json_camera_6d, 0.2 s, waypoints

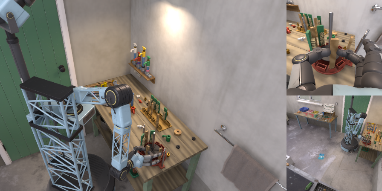R 29 377 1428, 62 -25 74, 77 38 -52, 15, tips 0 -22 158, 30 95 177, 0 17 160, -30 94 176. Base. Camera 1291, 5 -80 -59
{"arm": {"position": [0.029, 0.377, 1.428], "rotation": [0.150, -0.892, -0.427, 0.767, 0.377, -0.519], "gripper": 0.015, "thumb": [0.000, -0.022, 0.158], "index": [0.030, 0.095, 0.177], "middle": [0.000, 0.017, 0.160], "ring": [-0.030, 0.094, 0.176]}, "base": [0.000, 0.000, 0.000]}

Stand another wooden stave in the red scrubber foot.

{"arm": {"position": [0.029, 0.382, 1.432], "rotation": [0.151, -0.891, -0.428, 0.766, 0.379, -0.519], "gripper": 0.000, "thumb": [0.000, -0.015, 0.155], "index": [0.030, 0.095, 0.176], "middle": [0.000, 0.004, 0.153], "ring": [-0.030, 0.095, 0.176]}, "base": [0.000, 0.000, 0.000]}
